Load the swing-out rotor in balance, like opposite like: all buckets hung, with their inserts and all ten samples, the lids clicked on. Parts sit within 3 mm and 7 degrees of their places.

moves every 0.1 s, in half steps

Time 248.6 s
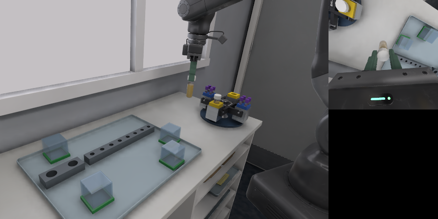C525 R532553443500600499480499402028e578447378

R585492572
R586494570
R586494570
R586496570
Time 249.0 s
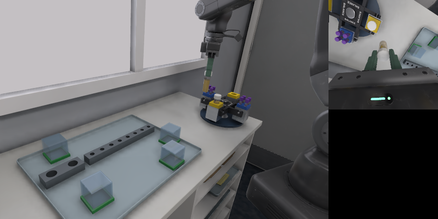C525 R550552459500600499480499402028e583448385

R586498570
R586502570
R586504570
R586508570
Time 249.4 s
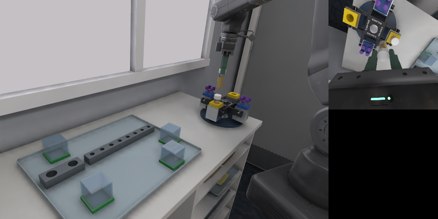C525 R569552475500600499480499402028e587451395

R584512570
R582518567
R575526560
R566530551
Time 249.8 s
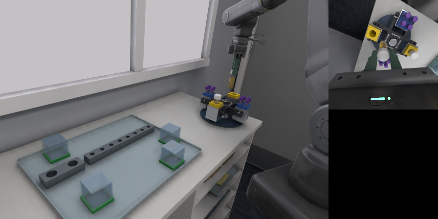C525 R587557490500600499480499402028e592457407

R546528536
R527522522
R513510508
hold
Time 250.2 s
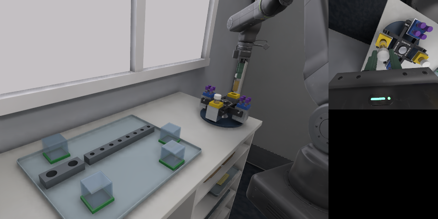C525 R594562496500600499480499402028e594460413

hold
R498498498
hold
hold
R497498496
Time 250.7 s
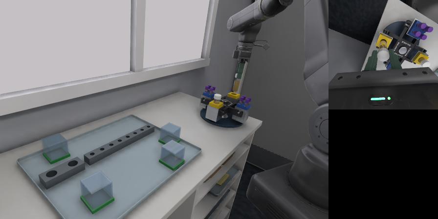C525 R594562495500600500480500402028e594460413

hold
hold
hold
R500508498
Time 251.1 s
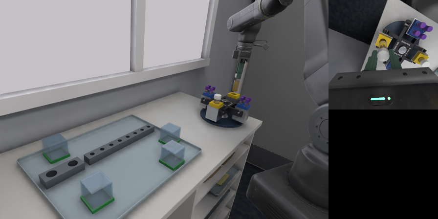C525 R594562495500600500480500402028e594460413

R500518500
R500522500
R500522498
R501526496
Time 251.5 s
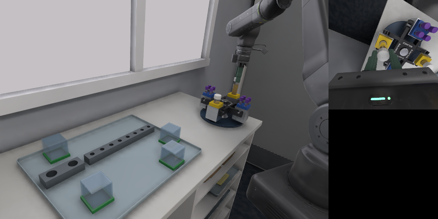C525 R594567495500600500480500402028e594462415

R499534496
R498538498
R498536498
R501528496
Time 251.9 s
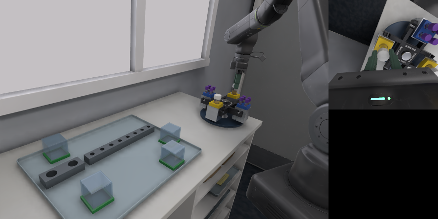C525 R593575495500600499480499402028e593464418

R501522496
R500514498
R500506498
hold
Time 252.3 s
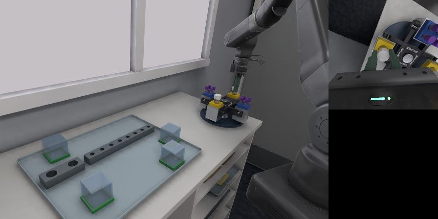C525 R594578495500600500480500402028e592466420

R501500496
hold
hold
R498500498500500500511
hold
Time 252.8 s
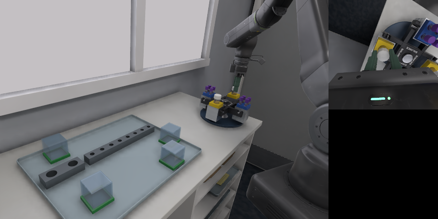C525 R594578495500600500480500402028e592465420

hold
hold
hold
hold
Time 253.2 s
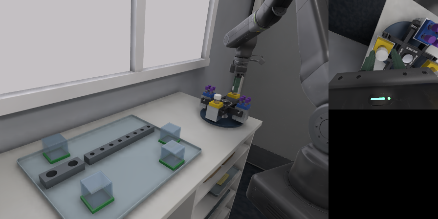C525 R593578495500600500480500402039e592466420

R500484498
R500470498
R497458494
R488454486500502500528
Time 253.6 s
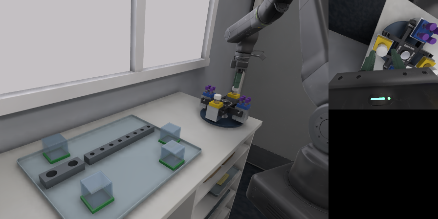C525 R593572494500600500480500402039e593463417

R468462468
R450474449500504500500
R434484435500506500500
R427490428500506500500
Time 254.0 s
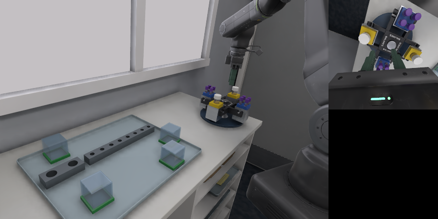C525 R581567483500600500476500403039e589457408

R425494424500508500500
R425498424500510502500
R425502424498512502500
R425504426498514500500
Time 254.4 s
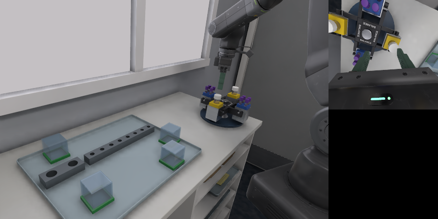C525 R565567467500600499468500405067e584453397

R425506426500514500500
R425508426500516502500
R427510424500516502500
R427514426500516500500
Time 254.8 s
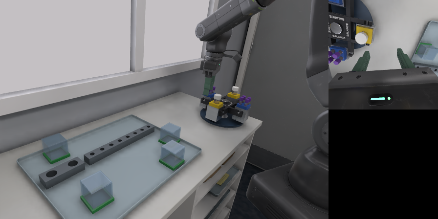C525 R548569451500600500457500410067e578450388

R427516426500516500500
R427516426500514502500
R429518426500512502500
R429522428500512500500
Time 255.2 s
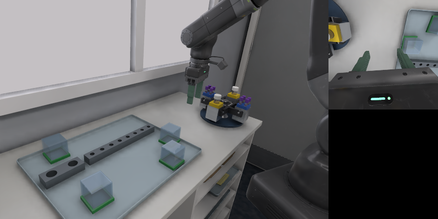C525 R532573435500600500448500415067e572450382

R429528428500512500500
R431530430500508502500
R440534438500506502500
R449534447500506502500
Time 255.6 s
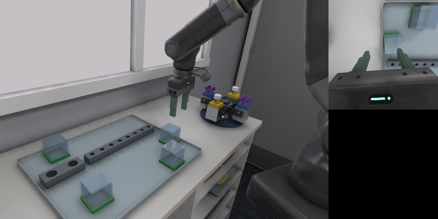C525 R517581421501600501443501418067e562453377

R465530461
R479522477
R491512491
hold
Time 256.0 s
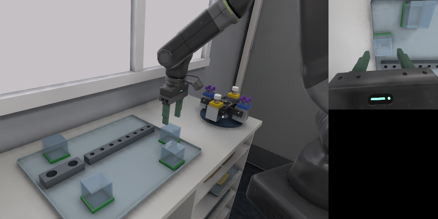C525 R513585417500600500442500419067e557455376

hold
R504498499
R504502499500502500500
R504512501
R504526501500502500500
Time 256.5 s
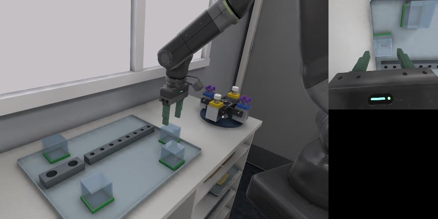C525 R513586417500600500441500419067e556456377

R502544500
R502554498
R502546498
R502534500
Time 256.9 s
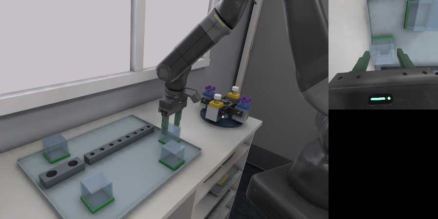C525 R513596417500600500441500420067e550461380

R502522500
R502512500
R502504498
hold
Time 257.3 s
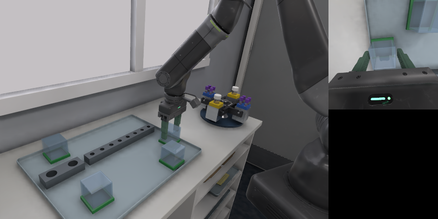C525 R513600417500600500441500420067e547463381

hold
R502498500500500500460
R502498500500500500460
R502498500500500500460
hold
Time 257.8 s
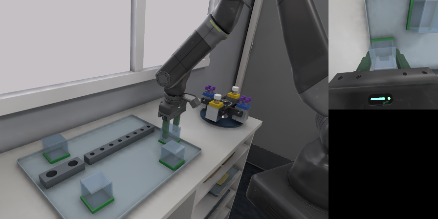C525 R513600417500600500441500420053e547463381

R502498498500500500460
R502498498500500500490
R502498498500500502490
R502498500500500502490
R504498501
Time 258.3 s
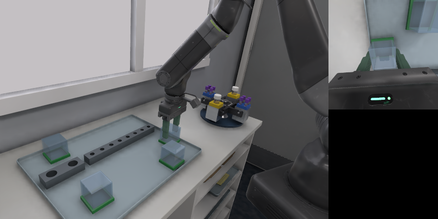C525 R513600417500600500441500420053e547463381

hold
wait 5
R504498501
hold
hold
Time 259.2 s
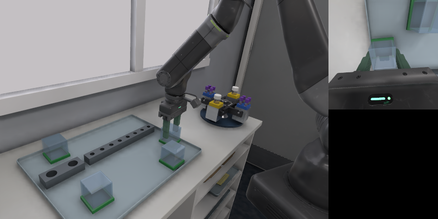C525 R513600417500600500441500420053e547463381

hold
R502486498
R504470499
R504450501
R506440503
